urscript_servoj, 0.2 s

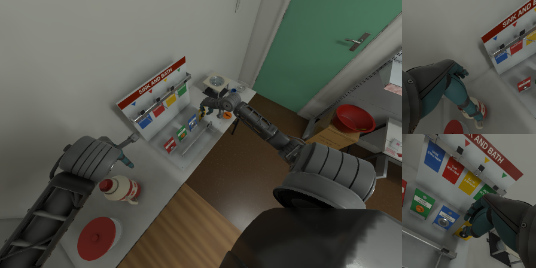R joints -13 35 18 106 42 -52 -6, 496 -476 204, 19 0 -98, 98 0 19, 15, tips 15 32 125, 24 62 125, 6 63 126, -10 40 66. L joints 75 23 -73 109 44 -98 75, 522 -1 421, 0 0 -100, -100 0 0, 96, tips 15 12 123, 21 -106 124, 4 -106 125, -13 -107 122. Torso joints 533. Camera 200 -51 872, 29 -37 -88, -79 -61 0
servoj([-0.2331, 0.6167, 0.3073, 1.8473, 0.7337, -0.9074, -0.0993]) # right
rq_move(215) # right
set_thumb([0.015, 0.032, 0.125]) # right
set_index([0.024, 0.062, 0.125]) # right
set_middle([0.006, 0.063, 0.126]) # right
set_ring([-0.010, 0.040, 0.066]) # right
servoj([1.3143, 0.4003, -1.2661, 1.8966, 0.7612, -1.7020, 1.3077]) # left
rq_move(0) # left
set_thumb([0.015, 0.012, 0.123]) # left
set_index([0.021, -0.106, 0.124]) # left
set_middle([0.004, -0.106, 0.125]) # left
set_ring([-0.013, -0.107, 0.122]) # left
set_torso([0.533])

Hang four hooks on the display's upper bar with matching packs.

servoj([-0.2965, 0.5845, 0.3018, 1.7849, 0.7570, -0.7942, -0.1733]) # right
set_thumb([0.015, 0.032, 0.124]) # right
set_index([0.024, 0.061, 0.125]) # right
servoj([1.3145, 0.4001, -1.2667, 1.8967, 0.7604, -1.7023, 1.3080]) # left
